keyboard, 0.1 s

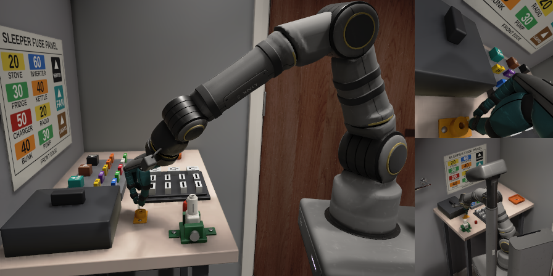R -138 273 555, -4 100 3, -81 -5 59, 0, tips 13 31 105, 14 45 106, 6 37 62. Base. Camera 1188, 0 24 97, 100 -2 0

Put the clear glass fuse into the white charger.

> d1 r4 w1
